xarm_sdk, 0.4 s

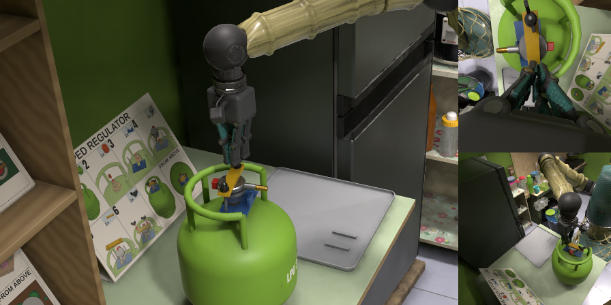R 752 -11 357, -1 0 -100, 98 -20 -1, 4. Camera 131 1133 1167, 41 -74 -53, -89 -45 -7
arm.set_servo_cartesian([751.5, -10.5, 357.0, -179.3, 0.1, 78.3])
arm.set_gripper_position(32)

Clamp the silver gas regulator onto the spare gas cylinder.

arm.set_servo_cartesian([752.1, -9.8, 357.8, -179.8, 0.4, 33.0])
arm.set_gripper_position(0)
